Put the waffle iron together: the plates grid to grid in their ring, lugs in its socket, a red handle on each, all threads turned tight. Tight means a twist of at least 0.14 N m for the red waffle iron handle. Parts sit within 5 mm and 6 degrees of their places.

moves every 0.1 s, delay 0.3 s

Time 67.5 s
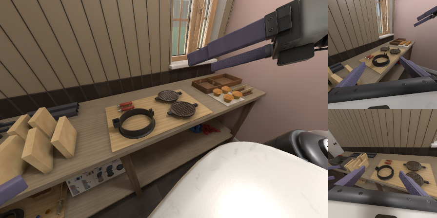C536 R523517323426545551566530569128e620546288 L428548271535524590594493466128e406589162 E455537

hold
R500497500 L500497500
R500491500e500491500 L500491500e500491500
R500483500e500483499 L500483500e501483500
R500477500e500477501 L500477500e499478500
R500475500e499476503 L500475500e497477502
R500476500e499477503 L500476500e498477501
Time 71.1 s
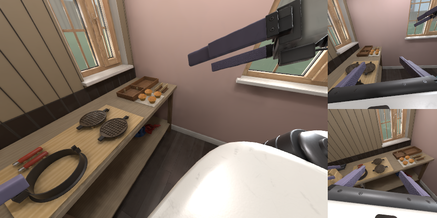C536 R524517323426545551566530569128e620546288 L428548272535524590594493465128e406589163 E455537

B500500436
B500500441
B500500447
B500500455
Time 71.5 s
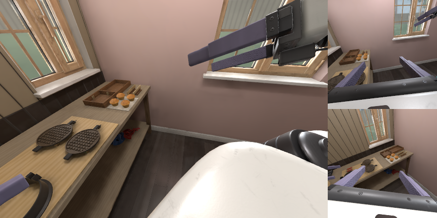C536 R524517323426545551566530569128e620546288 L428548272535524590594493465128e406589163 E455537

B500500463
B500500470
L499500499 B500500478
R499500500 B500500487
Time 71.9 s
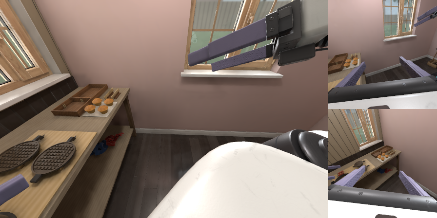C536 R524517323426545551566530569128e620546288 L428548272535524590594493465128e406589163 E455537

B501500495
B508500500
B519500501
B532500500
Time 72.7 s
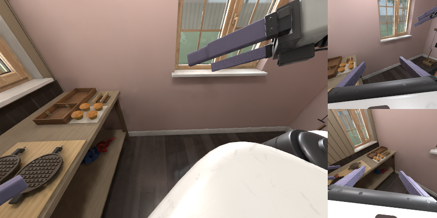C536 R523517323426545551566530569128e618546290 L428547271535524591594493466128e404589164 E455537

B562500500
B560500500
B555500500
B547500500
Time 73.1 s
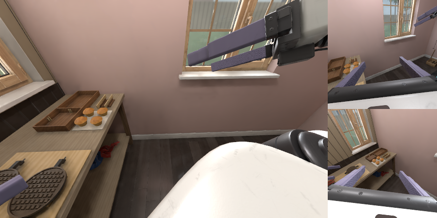C536 R523517323426545551566530569128e617546291 L428548271535524591594493466128e404589165 E455537

B537500500
B526500500
B514500500
B504500503
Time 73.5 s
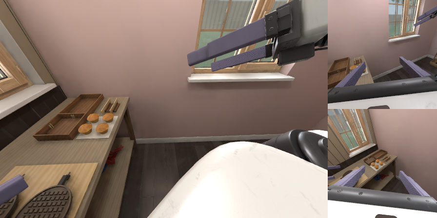C537 R523517323426545551566530569128e619546290 L428548271535524590594493466128e405589164 E455537

B499500509
B499500517
B501500526
L499500500 B503500535
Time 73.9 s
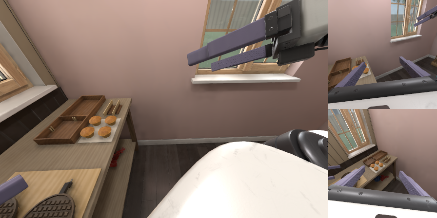C537 R523517323426545550566530569128e620546288 L428548271535524590594493465128e406589162 E455537

R499500500 L499500499 B504500544
R499500500 B504500551
B504500557
B504500563
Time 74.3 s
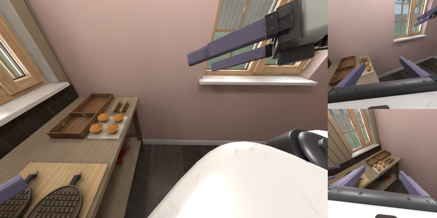C536 R523517323426545551566530569128e620546288 L428547271535524591594493466128e406589162 E455537

R499500500 B504500569
B504501573
B504501576
B505500578
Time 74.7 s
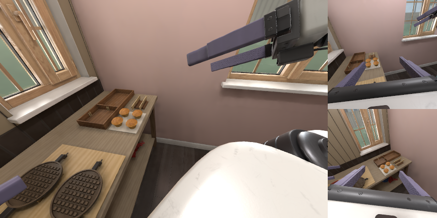C536 R523517323426545550566530569128e620546288 L428548271535524591594493466128e406589162 E455537

B505500580
L500500500 B505500580
B504501579
B504501577
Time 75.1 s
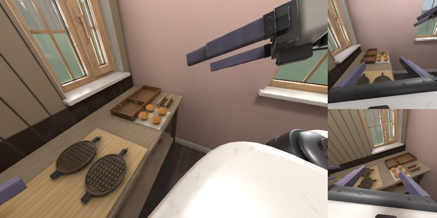C536 R523517323426545550566530569128e617545292 L428548271535524591594493466128e408589159 E455537

B504500573
B504500569
B504500565
B504500559
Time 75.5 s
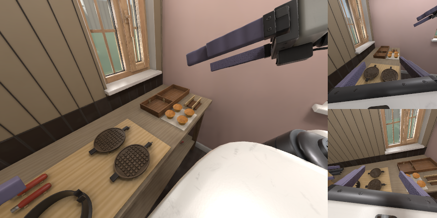C536 R523517323426545550566530569128e620545289 L428548271535524591594493466128e406589162 E455537

B503500552
R501500500 L501500501 B503500545
B502500537
R501500500 B502500529
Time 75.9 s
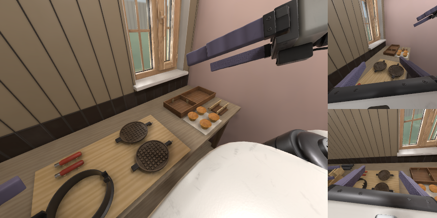C536 R523517323426545550566530569128e620545289 L428548271535524591594493466128e406589162 E455537

B501500520
B501500511
R501500500 L501500501
hold
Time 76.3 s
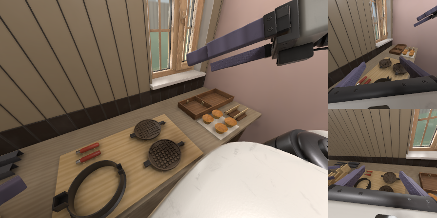C536 R523517323426545551566530569128e619546290 L428548271535524591594493466128e407589161 E455537

hold
hold
hold
E501501
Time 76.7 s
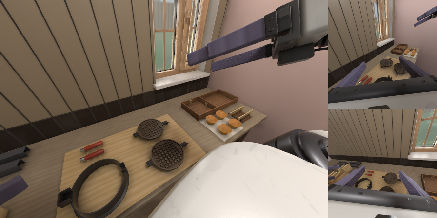C536 R523517323426545551566530569128e620546288 L428548271535524590594493466128e406589162 E455537

E517511
E545529
E574549
E589559
E582555
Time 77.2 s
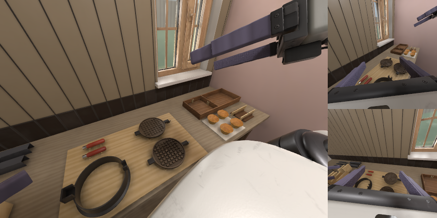C538 R527517322428545553568530567128e622545284 L430547274538524589592493462128e404589166 E457538

E556537
hold
hold
hold
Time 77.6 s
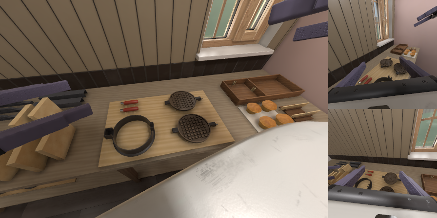C551 R558512310451545575587530539128e634540242 L450542299567524571574493433128e389584206 E477552

hold
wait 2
R502509502500496498460 L497503499499501502460
R504520504499491495460 L493506497498502504460
R506529505499487493460 L490508496498503505460
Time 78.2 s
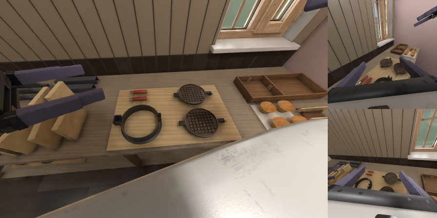C554 R563511307456545578589530534128e635539234 L455541302571524566569493428128e387583214 E481554

R508537506498484490500 L488510496497504506460
R510547508498481487500 L486512495496505508460
R512556510497478485460 L483514494496506509472
R513560511497475485460e498509502 L480517492495507511500
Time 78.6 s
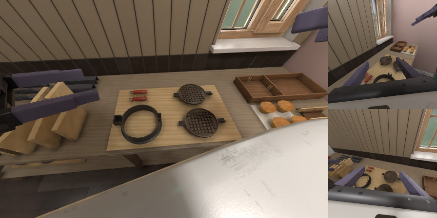C554 R564517308451548573587526542128e633546232 L453543301571528564568494427102e386581213 E481554

R514561510497474484460e502503507 L477519491494508513500
R515561510497474483460e505495512 L474521490493509514500
R516561510498475483462e506489515 L472523489493509514500
R517561510498475483500e507487519 L471523489493509515500
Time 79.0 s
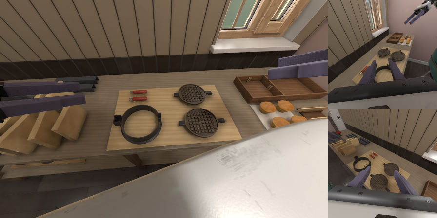C554 R569542313440562550570510571088e631553230 L445550298572543555561499421045e382576212 E481554

R518561510497474484500e507487527 L471522489493509515500
R518560511497474484500 L472521490493508514500
R518559511498475484500 L473520491494508513500e490478498
R514556509499479486500 L476517491494507512500e489475496
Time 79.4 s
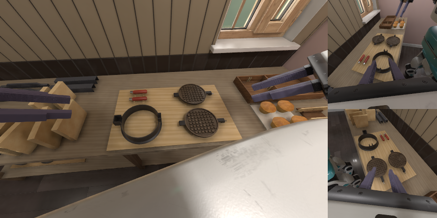C554 R575566317441576527542501591048e633549236 L434558294568560541551501414045e377568213 E481554

R508552507499483489500 L479514492495506511500e491479497
R500545504500489492500 L484511494496505509500e494485499
R493537502501495496500 L487509495497504507500e497490500
R492528500 L489508496498503505500e498492499
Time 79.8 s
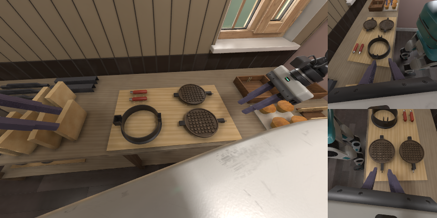C554 R583596322456590501501499600040e635542250 L421568289557578524538501407045e373559212 E481554

R493519500 L491507497498503504500e498494500
R496510500 L494504498e499496501
L498501500500500501500
R499499500500500500500
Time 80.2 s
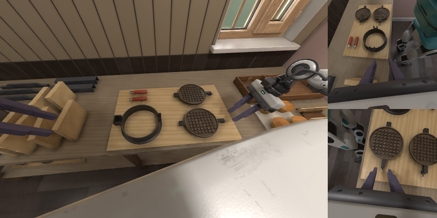C554 R581613323463593496489500599040e635540257 L415573286550585517532500405045e371554212 E481554

hold
R500500500
hold
hold
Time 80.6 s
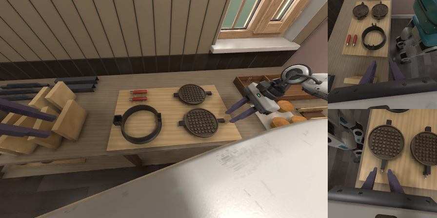C554 R580615323463593496490500599040e635539258 L413574286548586515530500405045e371553212 E481554

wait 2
R498506500
R495512501
R494516501
R494518500
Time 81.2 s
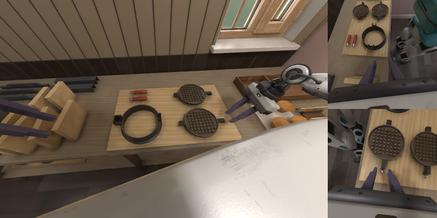C554 R580616323463593496490500599040e635539258 L413574286548586515530500405045e371553212 E481554

R495515500
R496511500
R496510500
R496509500
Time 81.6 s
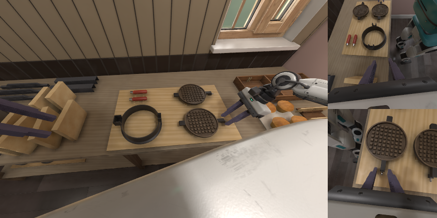C554 R577623323463593496490500599040e635538261 L413574286548586515530500405045e371553212 E481554

R498505499
hold
hold
R500500500500500500460
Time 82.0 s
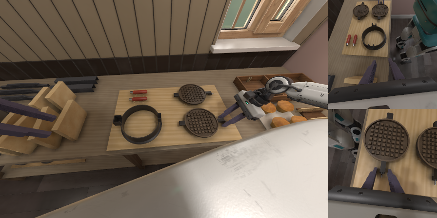C554 R576627323463593496490500599040e634537264 L413574286548586515530500405045e371553212 E481554

hold
hold
hold
hold
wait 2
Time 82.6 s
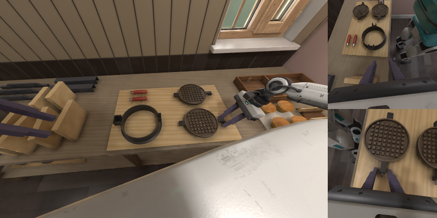C554 R576627323463593496490500599040e634537264 L413573286548586515530500405045e371553212 E481554

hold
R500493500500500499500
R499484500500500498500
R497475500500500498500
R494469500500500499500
